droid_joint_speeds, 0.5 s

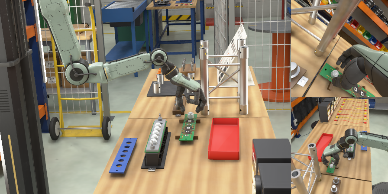R joints -7 6 97 -7 -67 12, 619 57 64, 0 0 -100, 100 -8 0, 44, tips 19 25 149, 31 88 149, 8 87 150, -14 48 79. Torso joints 741. Camera 616 -1909 736, -9 95 -30, 100 8 -6

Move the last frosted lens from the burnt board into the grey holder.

[0.00, -0.01, -0.09, -0.01, 0.10, 0.01, 0.89, 0.000, 0.030, 0.000, 0.000, -0.034, 0.000, 0.000, -0.023, 0.000, 0.000, 0.000, 0.000, 0.000]
